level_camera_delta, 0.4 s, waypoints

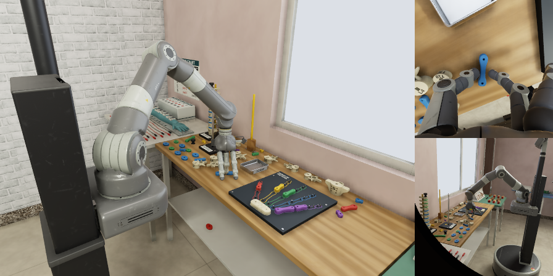R 85 612 1130, 1 100 -10, 8 -10 -99, 19, tips 0 -22 176, 30 125 157, 0 20 178, -30 125 157. Base. Camera 644, 0 37 93, 100 0 0

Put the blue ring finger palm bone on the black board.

R500507500500500500484t500509500i500499501m500491500r500499501 B500500500
